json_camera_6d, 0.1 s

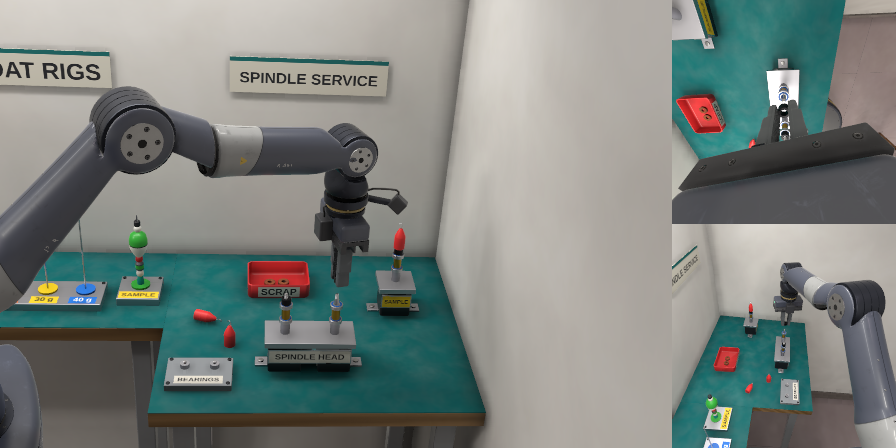R 6 85 1404, -6 88 47, 32 46 -83, 15. Base. Camera 921, 6 -88 -48
{"arm": {"position": [0.006, 0.085, 1.404], "rotation": [0.945, -0.098, 0.312, 0.321, 0.465, -0.825], "gripper": 0.015}, "base": [0.000, 0.000, 0.000]}

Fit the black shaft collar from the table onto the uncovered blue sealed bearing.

{"arm": {"position": [0.004, 0.098, 1.412], "rotation": [0.945, -0.102, 0.310, 0.320, 0.473, -0.821], "gripper": 0.000}, "base": [0.000, 0.000, 0.000]}
